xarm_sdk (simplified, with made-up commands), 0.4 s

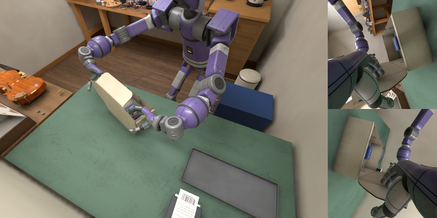R 679 -158 159, 76 52 -39, -56 83 1, 60, tips 15 9 124, 21 84 125, 4 84 125, -13 85 121. L 694 142 160, 71 -60 -38, 64 77 -1, 60, tips 15 -10 124, 21 -84 126, 4 -84 126, -13 -84 121. Base. Camera 870 491 747, -45 -39 -80, -66 75 0
right.set_servo_cartesian([679.5, -158.2, 158.8, 178.7, 67.3, -147.1])
right.set_gripper_position(530)
right.move_thumb(15.1, 9.1, 124.0)
right.move_index(20.8, 84.3, 125.2)
right.move_middle(3.9, 83.6, 124.7)
right.move_ring(-12.9, 84.6, 121.5)
left.set_servo_cartesian([693.9, 142.1, 159.7, -178.8, 67.6, 141.2])
left.set_gripper_position(528)
left.move_thumb(15.4, -9.6, 124.1)
left.move_index(21.2, -84.1, 125.5)
left.move_middle(4.0, -84.2, 125.5)
left.move_ring(-12.7, -84.5, 121.3)
base.move(0.0, 0.0, 0.0)

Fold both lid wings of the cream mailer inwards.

right.set_servo_cartesian([677.4, -144.0, 158.4, 178.7, 67.3, -159.0])
right.set_gripper_position(533)
right.move_thumb(15.2, 8.8, 124.0)
right.move_index(20.7, 84.0, 125.2)
right.move_middle(3.9, 83.8, 124.7)
right.move_ring(-12.9, 84.7, 121.5)
left.set_servo_cartesian([690.5, 129.5, 158.8, -179.1, 67.3, 152.6])
left.move_thumb(15.4, -9.4, 124.1)
left.move_index(21.2, -83.8, 125.5)
left.move_middle(4.0, -84.4, 125.5)
left.move_ring(-12.6, -84.1, 121.3)
base.move(0.2, 0.0, 0.0)
